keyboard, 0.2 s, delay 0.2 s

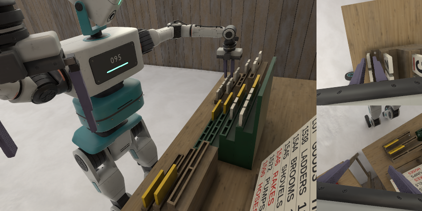R -216 211 287, 0 100 0, 94 0 33, 128. L 353 541 1146, 5 99 9, 85 0 -52, 24. Base. Camera 612, -7 52 85, 99 13 0

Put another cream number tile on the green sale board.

L> x24
